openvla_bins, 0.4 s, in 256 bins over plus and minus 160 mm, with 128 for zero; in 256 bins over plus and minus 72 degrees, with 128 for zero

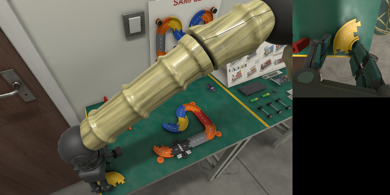R -141 267 527, 5 69 72, 12 71 -70, 54. Base. Camera 583, -5 -69 -72

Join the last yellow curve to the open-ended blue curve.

128 129 130 128 128 128 85 128 128 128
